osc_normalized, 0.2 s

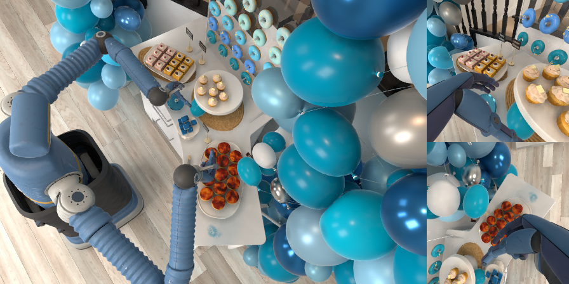R 584 -418 365, 74 52 -42, -4 -59 -80, 19, tips 16 15 144, 15 63 142, 6 36 80, -9 31 70. L 719 -25 157, 58 -36 -73, -27 -93 25, 116, tips 15 27 139, 23 -111 142, 6 -111 142, -11 -112 137. Camera 249 -697 1597, 28 25 -93, 81 -59 9

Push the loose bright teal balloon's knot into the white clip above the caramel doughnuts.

[0.039, 0.014, -0.045, 0.038, 0.024, -0.008, 0.71, 0.000, -0.018, 0.000, 0.000, 0.015, 0.005, 0.000, 0.000, 0.006, 0.000, 0.000, 0.006, 0.030, -0.028, -0.076, -0.001, 0.008, 0.013, -1.00, 0.000, 0.000, 0.000, 0.000, 0.000, 0.000, 0.000, 0.000, 0.000, 0.000, 0.000, 0.000]
